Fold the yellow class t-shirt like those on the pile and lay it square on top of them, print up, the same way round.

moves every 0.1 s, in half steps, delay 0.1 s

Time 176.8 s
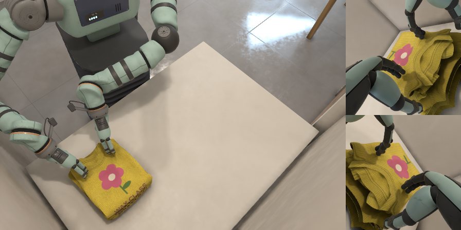C560 R434719325506600496585493448064t513501605i518578605m503579605e354689382 L456719349503600494460507591062t513497605i518423606m503421605e507662416

R515472490500508500500t500501500i500499500m500499500 L514472488500506500500t500502499i500499499
R517472491500506500500t500508500i500495500m500496500 L515474490500504500500t500497500i500501500
R510482495t500496500i500502500m500499500 L510482495t500503500i500499500m500502500
L503492500
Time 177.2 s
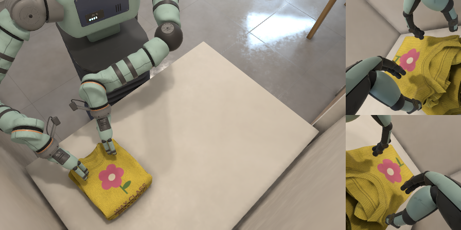C560 R437714323505600497582494444056t513506605i518574605m503576605e357687378 L459714345502600494464506593058t513495605i518425605m503423605e509659415

Ri500503500
hold
Ri500501500m500501500 Li500499500
R504500501i500501500 L503500500
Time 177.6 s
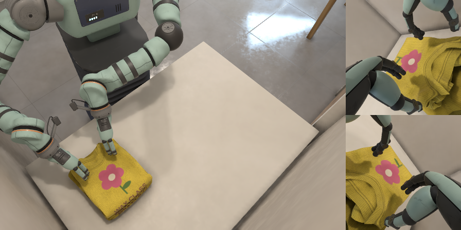C560 R437713322505600497582494443059t513503605i518575605m503575605e357687377 L459713345502600494464506593060t513497605i518425605m503424605e509659415

R508502500500502503500 L506502497503498500500
R510504498 L504504496504496501500
R508504497501500501500 L504504496
R507504498501500501500 L504502496501498501500
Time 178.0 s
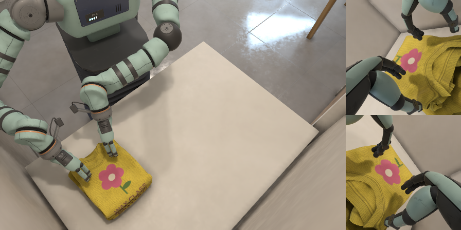C560 R439714322503600497582495443060t513503605i518576605m503576605e359687377 L460715344502600496462504592060t513497605i518424605m503424605e508659415

R507504498501500501500t500499500 L506502497501498501500
R507504498500500503500 L506504497501496501500t500497500i500502500m500501500
R508504500500500503500 L504506496503496500500t500500499i500501500
R506506500503500503500 L503506497504496501500e484498499
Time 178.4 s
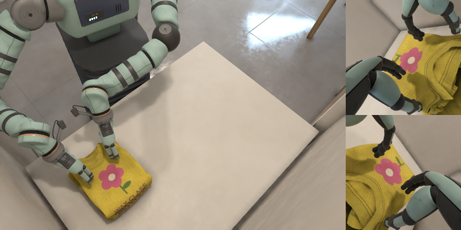C560 R440716321502600498582497443061t513502605i518576605m503576605e361688376 L461716342501600498460503592059t513496605i518425605m503424605e507660415

R504506498503500503500 L503506500503496503500t500502500i500499500e486496498
R506506500 L503504500501496501500t500501500e489498500
R504506501 L503504500e490500499
R500508503 L500508503e493502499
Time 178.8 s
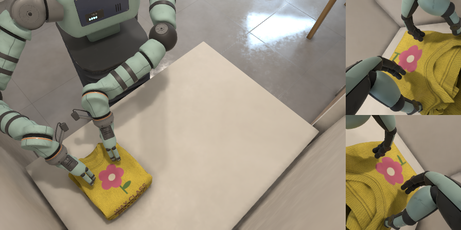C560 R441718320501600500582499443061t513502605i518576605m503576605e363688375 L461718341500600500458500591060t513497604i518424605m503425606e504659415

R500508503 L500508503e494502500
R500506503 L502506504
R500508503 L502506504
R500508503 L500508503
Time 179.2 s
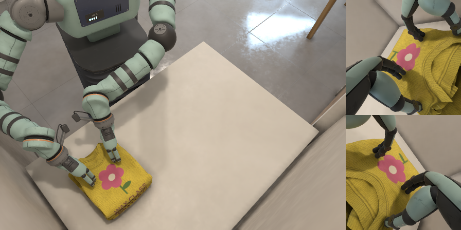C560 R441721320501600500582499443061t513502605i518576605m503576605e363689375 L461721341500600500458500591060t513497604i518424605m503425606e504660415

R500508503 L500508503
R500508503 L502508504
R500506503 L502508504
R502504504
